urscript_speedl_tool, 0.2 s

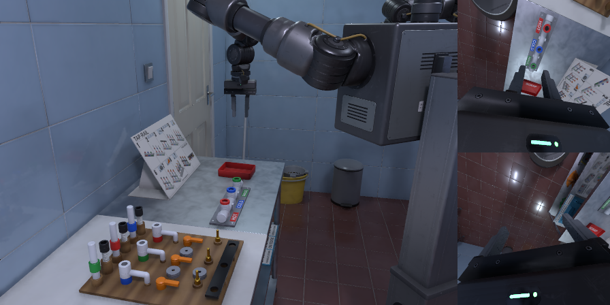R 593 232 1409, 0 100 0, -93 0 -37, 110. L 40 298 1283, 0 100 0, -99 0 14, 34. Camera 682, 0 33 94, 100 1 0

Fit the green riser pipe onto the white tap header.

speedl(in_tool([0.000, 0.000, 0.000, 0.00, 0.00, 0.00]), a=5) # right
rq_move(0) # right
speedl(in_tool([0.227, 0.125, 0.076, 0.00, -0.01, 0.76]), a=5) # left
rq_move(177) # left
